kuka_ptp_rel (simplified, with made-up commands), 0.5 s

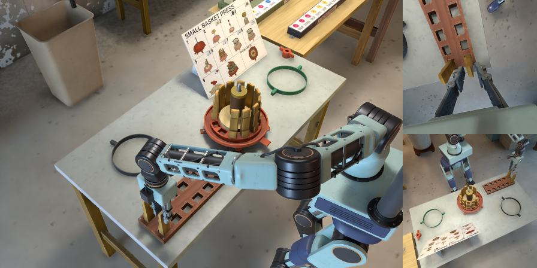R joints -76 69 -66 81 64 71 106, 473 378 143, 0 0 -100, -98 20 0, 30. Torso joints 409. Base. Camera 77 817 1176, 33 -56 -76, -87 -50 -1

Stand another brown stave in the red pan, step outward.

PTP_REL {A1 0.02, A2 0.03, A3 0.03, A4 -0.05, A5 0.00, A6 0.02, A7 0.04}
GRIP(0.3)
